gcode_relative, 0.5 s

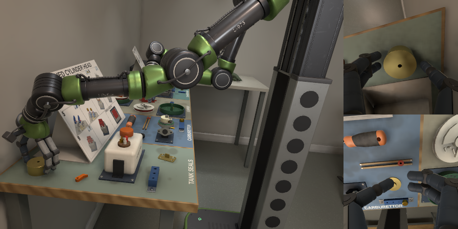R 478 -105 95, 0 0 -100, 2 -100 0, 22, tips 0 -20 130, 12 19 130, -12 19 131. L 727 387 27, 0 0 -100, 95 -32 0, 74, tips 0 46 146, 12 -44 147, -12 -45 147. Base. Camera 331 958 426, 3 -94 -34, -99 -7 9

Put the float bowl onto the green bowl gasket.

T1 G91 G1 X0.0 Y0.0 Z0.0 A0.0 B0.0 C0.0 S22.6
T2 G91 G1 X0.0 Y0.0 Z0.0 A0.0 B0.0 C0.0 S56.2
T2 M100 (thumb) 0.0 -7.0 0.0
T2 M100 (index) 0.0 7.5 0.0
T2 M100 (middle) 0.0 7.4 0.0
